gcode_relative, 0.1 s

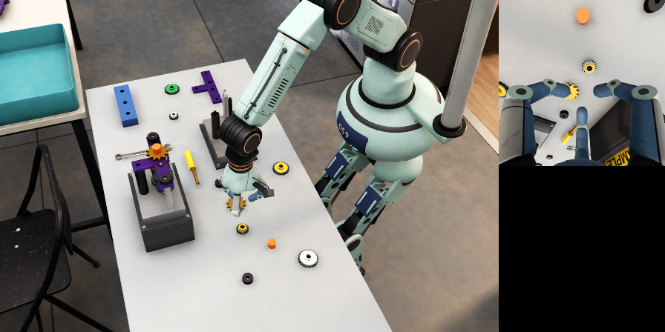R 513 122 87, 0 -1 -100, 98 -19 0, 38, tips 0 -27 133, 23 14 133, -23 13 133. Base. Camera 899 843 1147, -33 -58 -75, -87 49 1

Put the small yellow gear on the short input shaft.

G91 G1 X2.3 Y3.7 Z-9.9 A0.0 B0.0 C0.0 S38.0
